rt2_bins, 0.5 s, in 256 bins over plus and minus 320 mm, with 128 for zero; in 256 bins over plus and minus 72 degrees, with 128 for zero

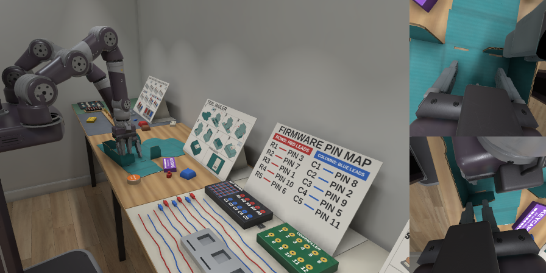R 385 -114 878, 1 -1 -100, 100 2 1, 20. L 429 -66 820, 0 -47 -88, -100 0 0, 79. Base. Camera -109 -1305 1396, 59 73 -34, 78 -62 1

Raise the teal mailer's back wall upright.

0 169 126 138 134 128 128 22 128 128 128 128 128 128 38 128 128 128
